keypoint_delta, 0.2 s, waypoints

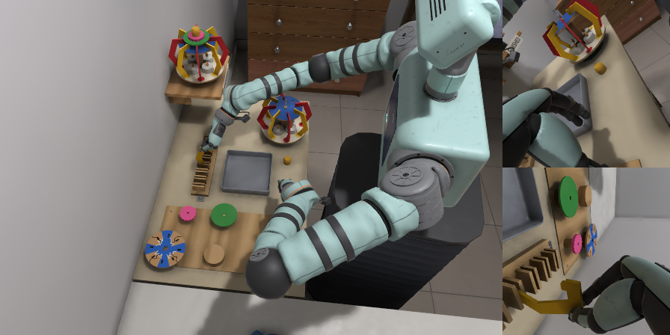R -161 958 765, -66 74 7, -11 0 -99, 0, tips 13 31 104, 14 44 106, 4 34 55. L 106 992 590, 0 100 0, 27 0 -96, 65, tips 13 0 105, 18 -78 106, 4 -78 105. Base. Camera 1082, 0 81 58, 100 0 0

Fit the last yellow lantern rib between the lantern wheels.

R500478500501500501500500501t501507497i501494497m500501501 L500500500499500504501500495t500500501i500500500m500500500 B500500500
